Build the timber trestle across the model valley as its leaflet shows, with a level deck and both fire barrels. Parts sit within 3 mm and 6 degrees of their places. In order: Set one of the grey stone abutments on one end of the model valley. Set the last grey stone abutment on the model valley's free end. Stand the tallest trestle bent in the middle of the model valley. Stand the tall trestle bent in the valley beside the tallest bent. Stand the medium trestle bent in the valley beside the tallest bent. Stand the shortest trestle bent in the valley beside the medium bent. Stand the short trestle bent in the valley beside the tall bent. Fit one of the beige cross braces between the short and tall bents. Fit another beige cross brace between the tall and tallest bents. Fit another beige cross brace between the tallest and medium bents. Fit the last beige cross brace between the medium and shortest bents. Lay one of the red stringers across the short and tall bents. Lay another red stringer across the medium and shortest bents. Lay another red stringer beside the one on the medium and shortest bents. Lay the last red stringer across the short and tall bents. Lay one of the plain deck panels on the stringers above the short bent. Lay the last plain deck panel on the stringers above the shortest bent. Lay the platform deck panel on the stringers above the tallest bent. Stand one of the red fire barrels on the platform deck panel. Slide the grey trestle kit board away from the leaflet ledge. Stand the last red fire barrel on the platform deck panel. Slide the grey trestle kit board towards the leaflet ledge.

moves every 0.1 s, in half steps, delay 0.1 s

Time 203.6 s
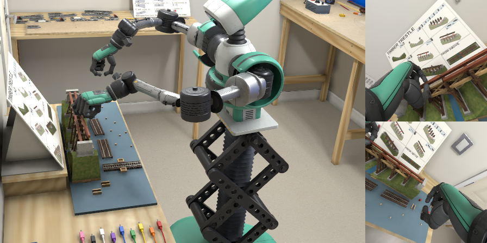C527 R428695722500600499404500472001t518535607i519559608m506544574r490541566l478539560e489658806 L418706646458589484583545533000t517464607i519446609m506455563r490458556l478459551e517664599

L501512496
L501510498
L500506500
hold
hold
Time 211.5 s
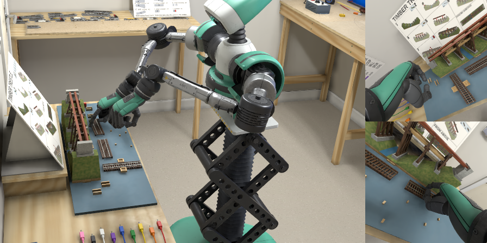C527 R433741705490599496404490473000t532578595i529610621m506540564r490538559l478538555e481673795 L460695611500600501595500530001t517465607i518441608m507457574r490460566l478461560e558657576

R507500504
R511500505
R513500506
R517500505
R519502506
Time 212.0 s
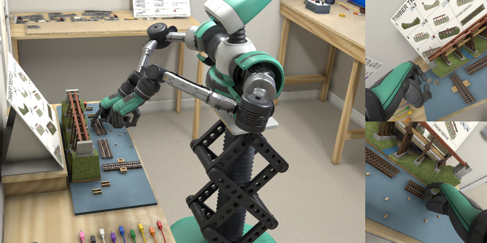C527 R435741707490599496404489473000t532578595i529610621m506540564r490538559l478538555e482673797 L460695611500600501595500530001t517465607i518441608m507457574r490460566l478461560e558657576

R517502505
R513500504
R505496504
R501490502
R500478500
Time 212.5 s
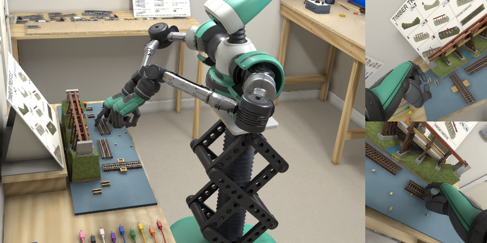C527 R438740708490599496404490473000t532578595i529610621m506540564r490538559l478538555e483673798 L460695611500600501595500530001t517465607i518441608m507457574r490460566l478461560e558657576

R500466500
R500458500
R500458500
R500466500
R500478500
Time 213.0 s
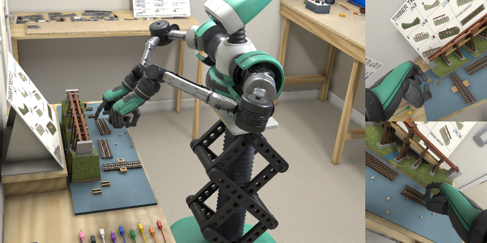C527 R438731708490599496404490473000t532578595i529610621m506540564r490538559l478538555e483670799 L461695611500600501595500530001t517465607i518441608m507457574r490460566l478461560e558657576

R500490500
hold
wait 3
R501484498 L505490489
R500466494 L509482476
R500444479 L515480450
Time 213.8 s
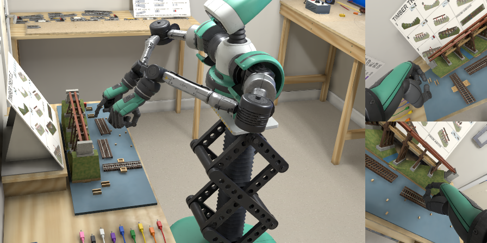C527 R438728707490599496404490473000t532578595i529610621m506540564r490538559l478538555e483669799 L461694610500600501595500530001t517465607i518441608m507457574r490460566l478461560e560657576

R504432459e475474472 L521486429
R502426430e457472441 L528492404
R503430407e449474420 L533498389
R502438388e447478399 L532502393
R504448382e453478386 L527506408
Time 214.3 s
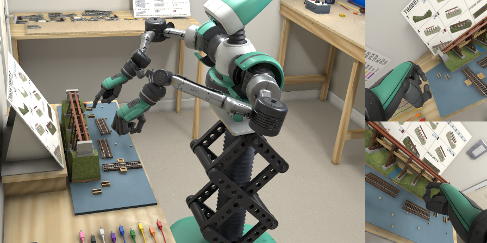C527 R438712692490599496404490472000t532578595i529610621m506540564r490538559l478538555e473663784 L467691588500600501595500530001t517465607i518441608m507457574r490460566l478461560e573659575

R505458378e461482384 L519512435
R503464378e473484381 L514514454
R503468376e483484380 L507512475
R505472378e494486379 L503510488
R503478390e503490392 L501506496
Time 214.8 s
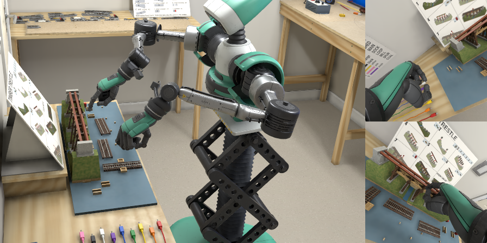C527 R440702661491600497404491472000t532578595i529610621m506540564r490538559l478538555e467658753 L471694575500600501595500530001t517465607i518441608m507457574r490460566l478461560e578660575

R503484407e509494413
R501500434e509502434
R500510458e508506461
R497518480e503510482
R498512493e501504496
